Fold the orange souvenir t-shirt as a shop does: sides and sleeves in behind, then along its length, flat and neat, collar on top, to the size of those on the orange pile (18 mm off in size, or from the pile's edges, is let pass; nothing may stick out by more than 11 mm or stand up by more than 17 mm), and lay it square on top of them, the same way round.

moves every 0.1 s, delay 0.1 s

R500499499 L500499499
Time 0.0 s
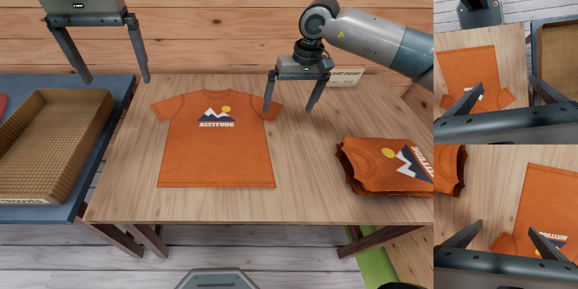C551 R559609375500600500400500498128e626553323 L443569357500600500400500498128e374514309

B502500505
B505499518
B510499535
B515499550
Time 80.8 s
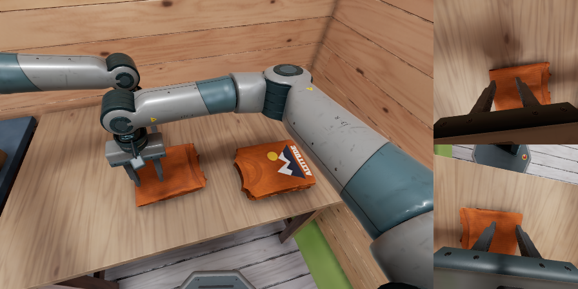C551 R449635324497600499404497472054e536566339 L439635359497600500596503528054e373545316

R476508492501500499500 L476507491
R478508493501500499500 L478508491500500498500
R481508494501500499500 L482508493
R484507494501500499500 L485507494500500499500
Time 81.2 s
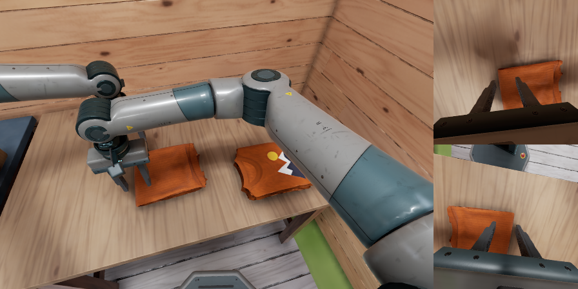C551 R441637322499600499404499472054e526567336 L432637357499600500596501528054e366547309

R491504496 L491504496
R497501498 L496501497
hold
L501499499
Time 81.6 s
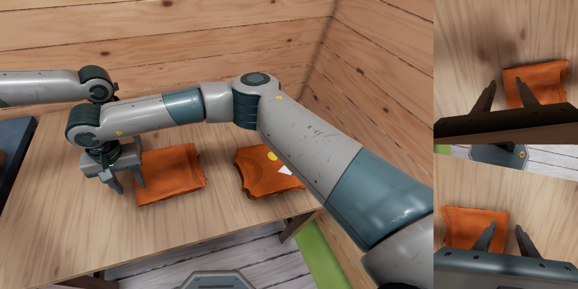C551 R439639321500600500404500472054e523567335 L429639356500600500596500528054e364547307

hold
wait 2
L502499499
R502499499
hold
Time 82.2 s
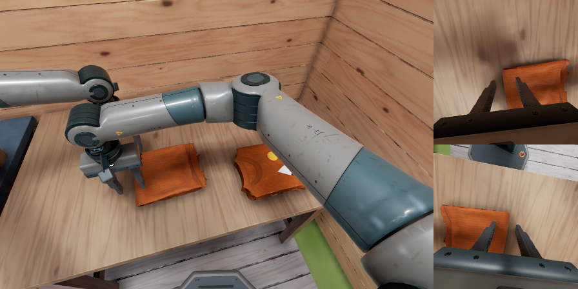C551 R439639321500600500404500472054e523567335 L429639356500600500596500528054e364548308

R502499499
hold
hold
R501503498501500498500 L501503499501500498500
R502507498501500497497 L501507500501500497497
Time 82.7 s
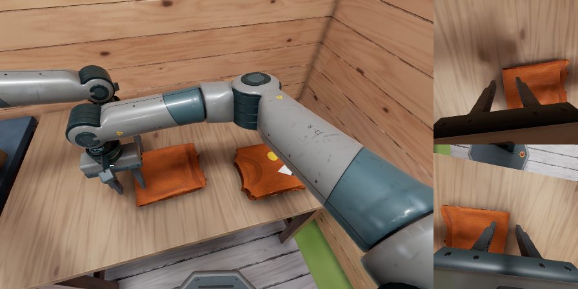C551 R439639321500600500404500472054e523567335 L429639356500600500596500528054e364548307

R501512497501500496500 L501512501502500496500
R501514497501500496494 L501513502502500495496
R501516496502500495500 L502515501502500495500
R501517496502500494496 L502516501502500494496
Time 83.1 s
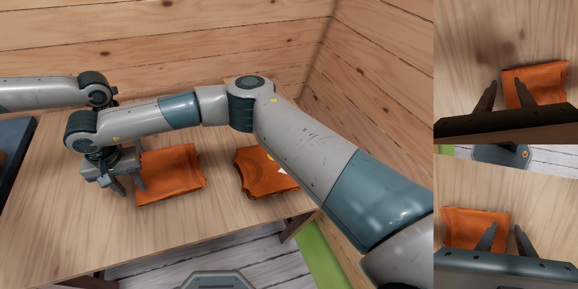C551 R439643320505600501404505472047e519569333 L429643357505600502596495528048e362551305

R501517496502500493500 L502517501502500494500
R501516497502500493500 L501517500502500493500
R501515498502499495500 L501516500502500494500e496510494
R501514499502500497500 L501515500e497507496
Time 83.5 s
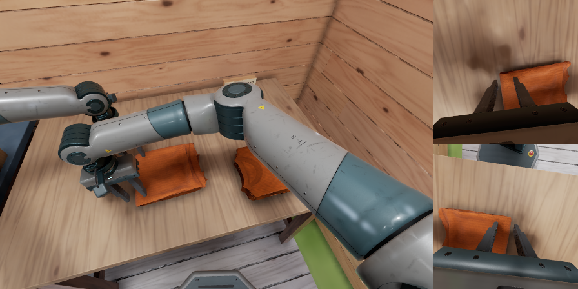C551 R439650319514599503405514473043e513571330 L430650357513599504595486528044e360556302

R501513499501500498500 L501513500501500498500
R502512499 L502512499501500499497
R501510499 L501509499
R501509499 L501508499
